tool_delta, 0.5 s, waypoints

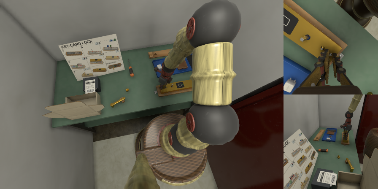R 160 865 427, 0 100 0, -62 0 -78, 7. Base. Camera 939, 0 92 39, 100 0 0

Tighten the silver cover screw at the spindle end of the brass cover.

R501497500500500570493 B500500500
